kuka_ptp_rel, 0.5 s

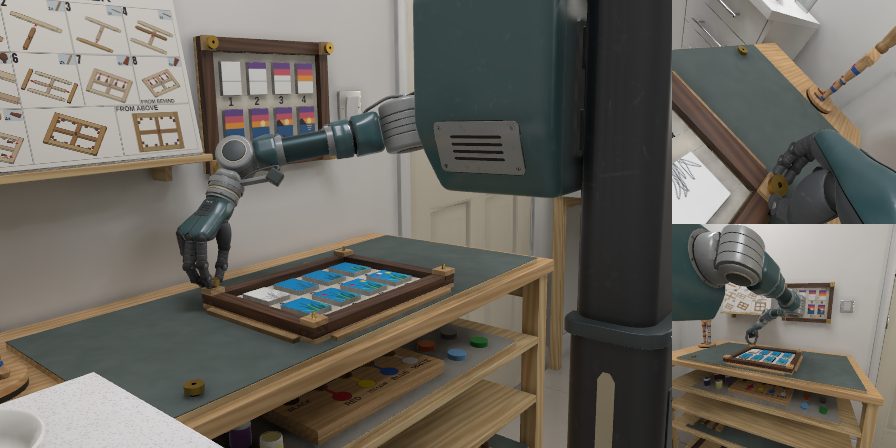R joints 75 15 -88 64 110 -61 -63, 570 92 66, 0 0 -100, -21 98 0, 18, tips 15 30 124, 24 64 126, 6 63 125, -10 40 63, -21 40 57. Torso joints 701. Base. Camera -318 698 357, 68 -71 -19, -73 -69 -4

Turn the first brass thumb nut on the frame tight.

PTP_REL {A1 3.62, A2 6.75, A3 -8.24, A4 16.80, A5 -19.68, A6 19.28, A7 47.09}
GRIP(3.2)
SET_index({index_x -0.1, index_y -1.0, index_z 0.2})
SET_middle({middle_x 0.7, middle_y -1.3, middle_z -0.1})
SET_ring({ring_x 0.1, ring_y -0.2, ring_z -4.5})
SET_little({little_x 0.3, little_y 0.1, little_z -3.0})
